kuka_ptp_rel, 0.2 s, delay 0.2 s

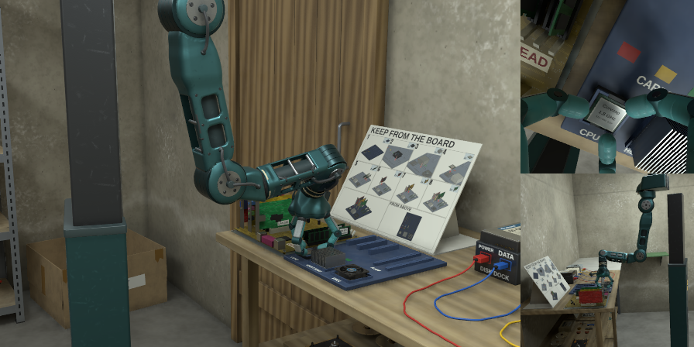R joints -12 4 97 41 -100 94, 376 135 11, 0 0 -100, 26 -96 0, 40, tips 0 -28 136, 24 14 137, -25 14 137. Torso joints 803. Base. Camera -142 -1293 522, 26 94 -21, 96 -27 0

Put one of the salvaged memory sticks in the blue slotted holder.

PTP_REL {A1 0.00, A2 0.06, A3 1.55, A4 0.20, A5 -1.21, A6 1.06}
GRIP(49.3)
